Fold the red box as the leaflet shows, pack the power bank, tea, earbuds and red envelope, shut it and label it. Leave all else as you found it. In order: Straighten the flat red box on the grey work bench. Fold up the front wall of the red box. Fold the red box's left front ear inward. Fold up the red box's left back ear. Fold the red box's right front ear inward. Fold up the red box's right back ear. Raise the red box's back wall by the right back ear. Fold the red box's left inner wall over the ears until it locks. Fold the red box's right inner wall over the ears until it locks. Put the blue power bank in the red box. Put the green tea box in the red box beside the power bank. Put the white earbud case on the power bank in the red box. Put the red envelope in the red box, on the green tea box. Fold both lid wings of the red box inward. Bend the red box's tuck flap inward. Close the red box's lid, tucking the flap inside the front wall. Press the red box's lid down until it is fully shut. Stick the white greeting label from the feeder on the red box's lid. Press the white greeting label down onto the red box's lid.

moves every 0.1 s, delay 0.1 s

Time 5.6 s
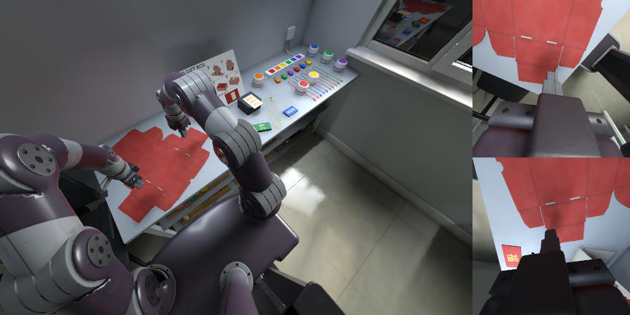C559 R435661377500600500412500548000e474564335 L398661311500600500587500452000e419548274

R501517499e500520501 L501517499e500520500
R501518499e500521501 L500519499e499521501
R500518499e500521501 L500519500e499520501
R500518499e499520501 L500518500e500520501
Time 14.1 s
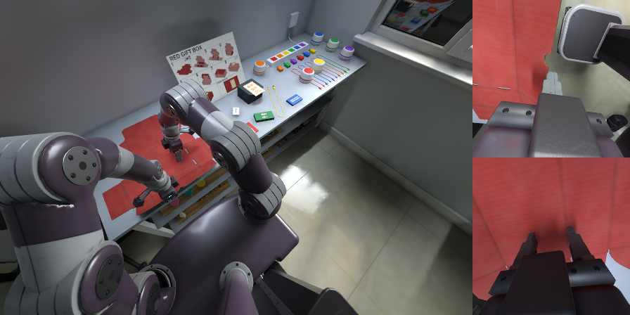C559 R423674355484598487438500578061e469568331 L434664302500600498562498421000e438545274

L482483527
L481490528
L481497527
L482502526
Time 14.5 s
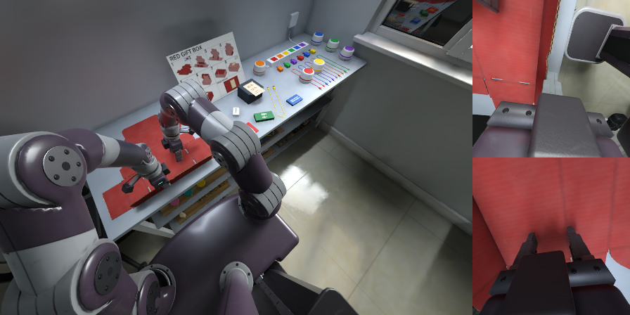C559 R424674355484598487438500578061e469568332 L427656312500600499562499421000e435543273

L482508524
L483512523
L485516519
L489517515
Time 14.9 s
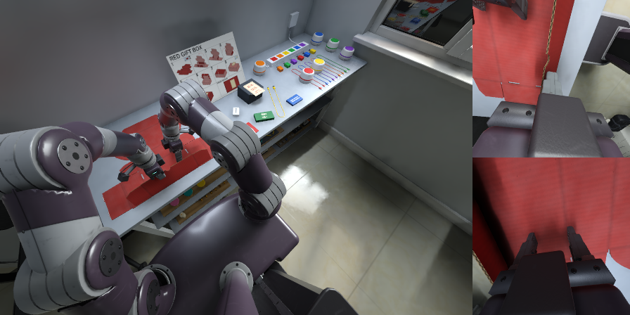C559 R424674355484598487438500578061e469568331 L419659322500600499562499421000e431549279

L493514509
L496509505
hold
hold
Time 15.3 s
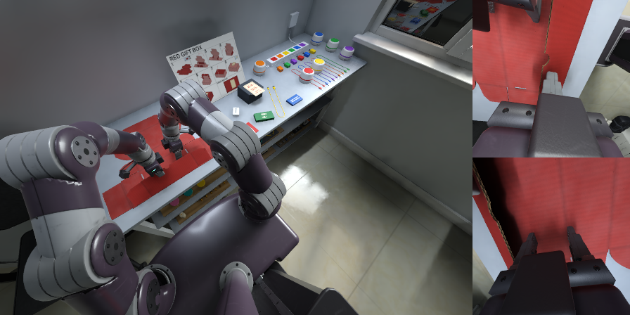C559 R423674355484598487438500578061e469568331 L416663326500600499562499421000e428553284

hold
hold
hold
hold
